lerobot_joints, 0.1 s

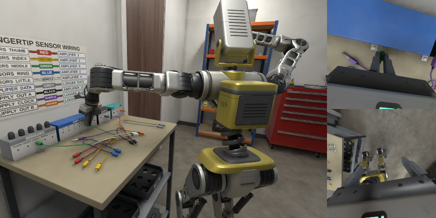R joints 151 47 -108 114 -42 101 -115, 290 -180 352, 0 0 -100, 0 -100 0, 110. L joints 63 101 -79 87 82 -62 48, 321 658 54, 17 26 -95, 84 -55 0, 12. Torso joints 373. Base. Camera -596 425 388, 94 -20 -27, -20 -98 4
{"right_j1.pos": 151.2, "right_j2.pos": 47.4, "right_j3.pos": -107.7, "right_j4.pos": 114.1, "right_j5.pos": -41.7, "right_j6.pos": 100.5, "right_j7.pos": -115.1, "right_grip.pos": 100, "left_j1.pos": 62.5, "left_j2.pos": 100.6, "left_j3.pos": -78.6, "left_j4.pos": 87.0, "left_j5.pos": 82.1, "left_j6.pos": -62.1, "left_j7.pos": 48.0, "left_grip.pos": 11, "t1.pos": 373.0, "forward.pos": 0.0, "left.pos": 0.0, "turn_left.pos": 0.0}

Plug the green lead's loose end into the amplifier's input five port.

{"right_j1.pos": 151.2, "right_j2.pos": 47.3, "right_j3.pos": -107.7, "right_j4.pos": 114.1, "right_j5.pos": -41.7, "right_j6.pos": 100.5, "right_j7.pos": -115.1, "right_grip.pos": 100, "left_j1.pos": 62.5, "left_j2.pos": 99.8, "left_j3.pos": -78.5, "left_j4.pos": 85.6, "left_j5.pos": 82.2, "left_j6.pos": -61.8, "left_j7.pos": 47.2, "left_grip.pos": 0, "t1.pos": 373.0, "forward.pos": 0.1, "left.pos": 0.1, "turn_left.pos": 0.0}
